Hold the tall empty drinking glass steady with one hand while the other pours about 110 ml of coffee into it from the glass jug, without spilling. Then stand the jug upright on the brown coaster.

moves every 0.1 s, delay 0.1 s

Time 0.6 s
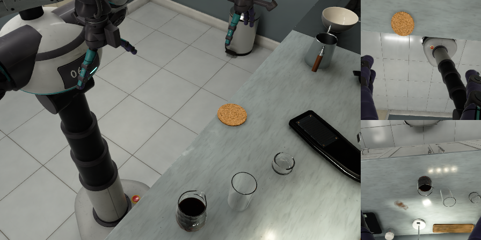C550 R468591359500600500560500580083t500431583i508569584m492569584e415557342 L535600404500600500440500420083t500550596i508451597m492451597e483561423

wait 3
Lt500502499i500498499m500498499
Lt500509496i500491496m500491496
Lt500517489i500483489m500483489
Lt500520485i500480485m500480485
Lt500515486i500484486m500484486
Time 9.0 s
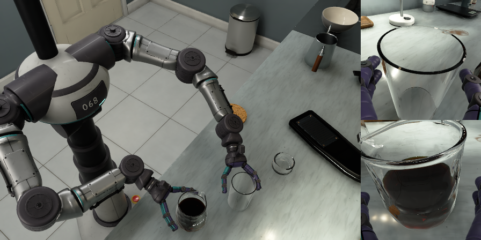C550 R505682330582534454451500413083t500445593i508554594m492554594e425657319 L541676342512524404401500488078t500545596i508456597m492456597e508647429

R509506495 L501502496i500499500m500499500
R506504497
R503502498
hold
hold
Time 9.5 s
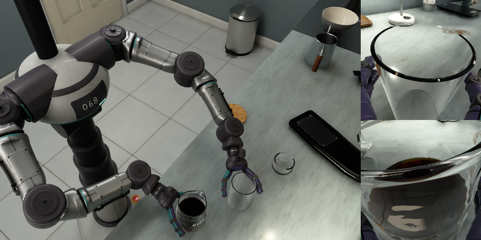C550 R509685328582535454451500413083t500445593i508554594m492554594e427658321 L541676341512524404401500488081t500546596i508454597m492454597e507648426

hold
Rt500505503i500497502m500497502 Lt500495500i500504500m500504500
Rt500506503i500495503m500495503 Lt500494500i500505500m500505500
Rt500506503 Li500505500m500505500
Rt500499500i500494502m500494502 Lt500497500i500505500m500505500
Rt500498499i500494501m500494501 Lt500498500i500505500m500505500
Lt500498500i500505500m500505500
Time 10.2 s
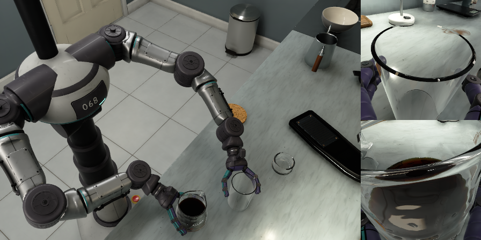C550 R509685328582535454451500413083t500448595i508548597m492548597e427658321 L541676341512524404401500488068t500540596i508461597m492461597e507648426

Ri500496500m500496500 Lt500497500i500505500m500505500
Ri500496500m500496500 Lt500497500i500505500m500505500
Ri500496500m500496500 Lt500497500i500505500m500505500
Ri500496500m500496500 Lt500497500i500505500m500505500
Ri500496500m500501500 Lt500497500i500505500m500500501
Ri500499500 Lt500496500i500505500m500499500
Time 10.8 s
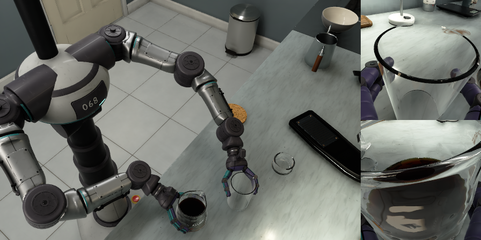C550 R509685328582535454451500413083t500447594i508541597m492542597e427657321 L541676341512524404401500488056t500536596i508469597m492468597e507648426

Rt500519505i500490501m500489501 Lt500494500i500505500m500506500
Rt500535505i500478500m500476500 Lt500479498i500517498m500518498
Rt500545500i500468498m500467498 Lt500466491i500527494m500528494
Rt500540499i500466497m500466497 Lt500463488i500530492m500530492
R500499500t500539497i500464495m500464496 Lt500463487i500532491m500531491
R500497500t500538497 Li500532490
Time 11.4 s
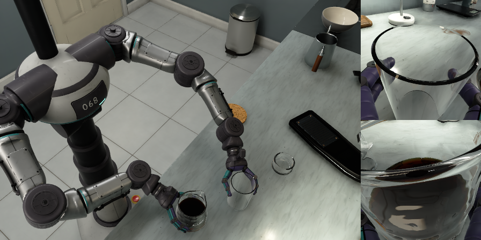C550 R509685328582534454451500413073t500456597i508540597m492541597e427657321 L541676341512524404401500488051t500532596i508470597m492469597e507648426

R501493499500499500500 Lt500465488m500532491
R503489498500498499500
R507485497500497499500
R512481494500495500500
R517479492499492501500
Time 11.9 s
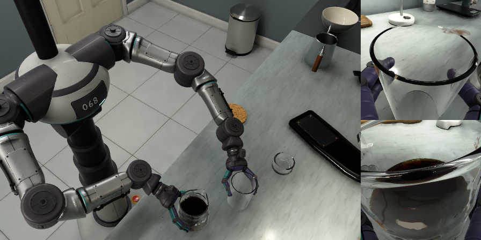C550 R511681328583534456453500412073t500457596i508540597m492541597e428655320 L541676341512524404401500488050t500531595i508470597m492469597e507648426

R521479490497490501500
R523481489496490502500
R524484488494490503500
R523487489492490504500i500463495m500463495
R520489491489490504500
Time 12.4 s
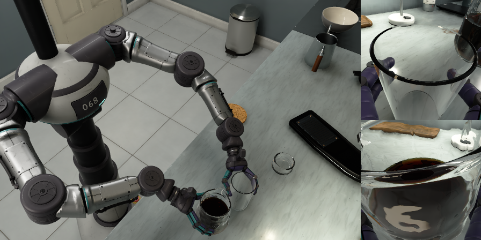C550 R523671322588535468469493405073t500457596i508540597m492541597e432646321 L541676341512524404401500488050t500531595i508470597m492469597e507648426

R517490492489492504500
R515491493489493504500
R513493494490494504500
R510494495492495503500
R507494497495497502500
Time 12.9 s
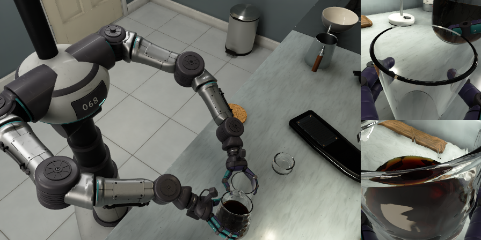C550 R533667317590537475486471405073t500456596i508540597m492541597e441637328 L541676341512524404401500488050t500531595i508470597m492469597e507648426

R504496498497498501500t500537498
R502497499498499500500
hold
hold
hold
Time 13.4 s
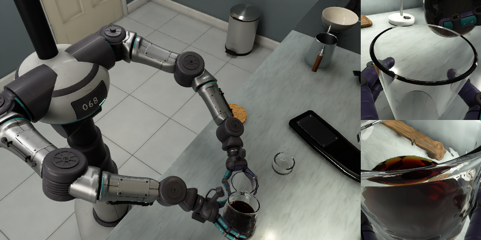C550 R535665316590537476489466406073t500456596i508540597m492541597e442636329 L541676341512524404401500488050t500531595i508470597m492469597e507648426

hold
R499499501498500501500
R499498502497500502500
R500496504494500502500
R500495505491500502500
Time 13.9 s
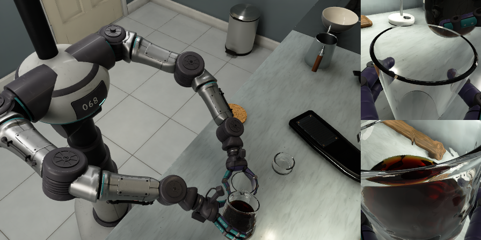C550 R535665316589538475489464407073t500456596i508540597m492541597e442636329 L541676341512524404401500488050t500531595i508470597m492469597e507648426

R500494507489500503500
R501494508487500504500e504496505
R502494509486500504500t500542495i500466496m500466496
R502495508487500503500
R501496507488500503500
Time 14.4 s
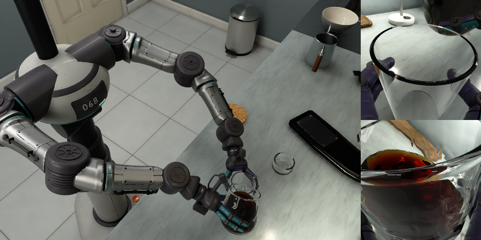C550 R535663320587536466492442419073t500456596i508540597m492541597e445633333 L541676341512524404401500488050t500531595i508470597m492469597e507648426

R501497506489500503500
R501497505491500503500
R500497503493500502500
R500497502494500501500
R500498502495500501500
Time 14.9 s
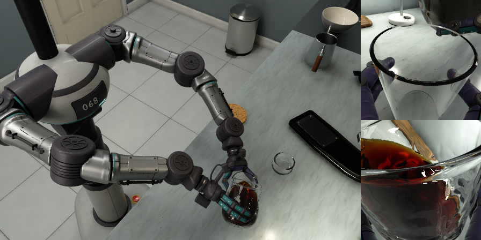C550 R536662323585534460496430429073t500457596i508540597m492541597e446632335 L541676341512524404401500488050t500531595i508470597m492469597e507648426

R500498501496500501500
R499498500496500501500
R499498500496500502500
R500497501496500502500
R500497501496500501500
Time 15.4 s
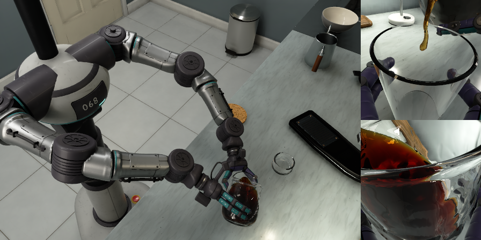C550 R536661323584533458498424435073t500457596i508540597m492541597e447631336 L541676341512524404401500488050t500531595i508470597m492469597e507648426

R499498500496500501500
R499498500496500501500
R499497500496500501500
R499497500496500501500
R499498499496500501500
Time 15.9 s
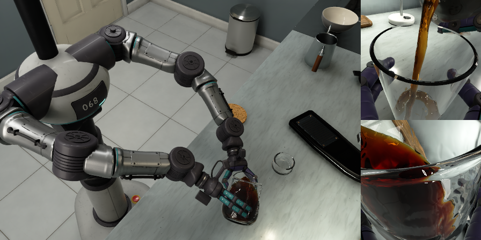C550 R536660323584532455499419441073t500457596i508540597m492541597e447630337 L541676341512524404401500488050t500531595i508470597m492469597e507648426

R499498499496500501500
R499497500496500501500
R500498501497500501500
R500498500497500501500
R499498500497500501500
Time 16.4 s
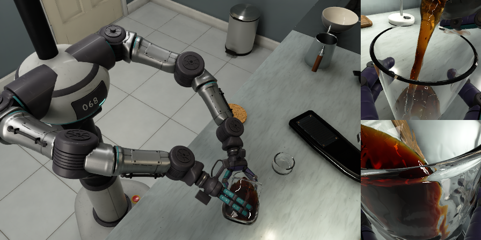C550 R536659322583530453501415448073t500457596i508540597m492541597e448630338 L541676341512524404401500488050t500531595i508470597m492469597e507648426

R499497501497500501500
R500497501497500501500
R500497501497500500500
R500498500497500500500
R499498500497500501500
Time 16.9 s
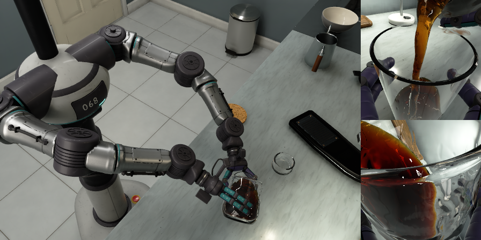C550 R536659323582529451502412452073t500457596i508540597m492541597e448629338 L541676341512524404401500488050t500531595i508470597m492469597e507648426

R499498501497500501500
R500498501497500501500
R500498501497500501500
R499498501497500501500
R499498501
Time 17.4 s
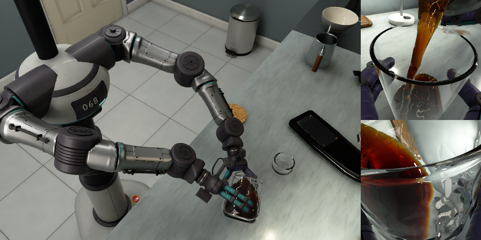C550 R536658323582527449504409458073t500457596i508540597m492541597e448629339 L541677341512524404401500488050t500531595i508470597m492469597e507648426

R500498501498500500500
hold
R500499500499500501500
R499499500
R499499500500500500500
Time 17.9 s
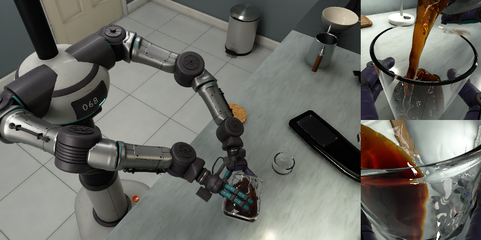C550 R536657323582526449505408461073t500457596i508540597m492541597e449629340 L541677341512524404401500488050t500531595i508470597m492469597e507648426

hold
hold
hold
hold
hold
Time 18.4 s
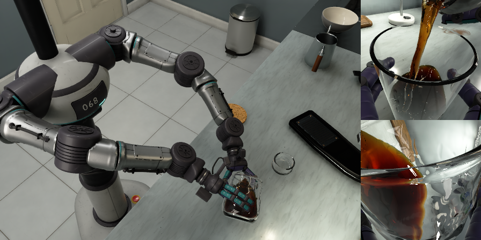C550 R536657323582526449505408461073t500457596i508540597m492541597e448628340 L541677341512524404401500488050t500531595i508470597m492469597e507648426

hold
hold
hold
hold
hold
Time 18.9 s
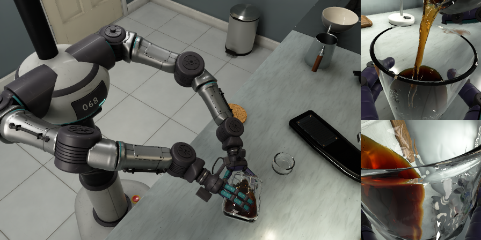C550 R536657323582526449505408461073t500457596i508540597m492541597e448628340 L541677341512524404401500488050t500531595i508470597m492469597e507648426

hold
R500499501501500499500
R500500500503500499500
R499501500505500499500
R499502499506500498500
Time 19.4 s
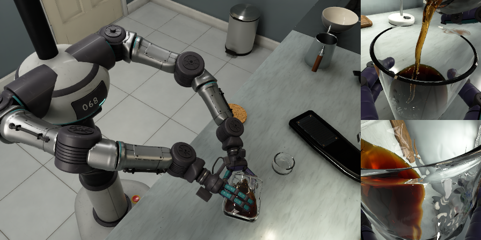C550 R536658323582527449504409458073t500457596i508540597m492541597e448629339 L541677341512524404401500488050t500531595i508470597m492469597e507648426

R499503499506500498500
R499503500508500498500
R499503501509500498500
R500503501510500497500
R500503501512500496500
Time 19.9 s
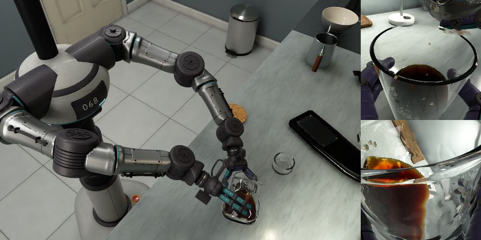C550 R536660323583530453501415447073t500457596i508540597m492541597e448629338 L541677341512524404401500488050t500531595i508470597m492469597e507648426

R500503501513500496500
R499503500513500497500
R499502498513500497500
R498502495513500496500
R497502493514500495500
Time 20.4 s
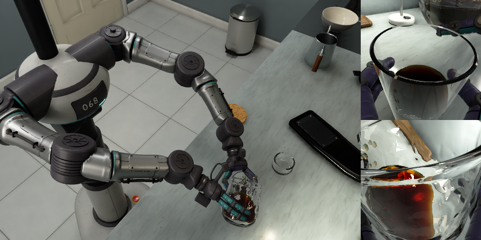C550 R536662322585535462495432427073t500457596i508540597m492541597e446632334 L541676341512524404401500488050t500531595i508470597m492469597e507648426

R497503492515500496500e493508489
R497503492515500496500
R497504492515500496500
R498504493514500496500
R498503494512500496500
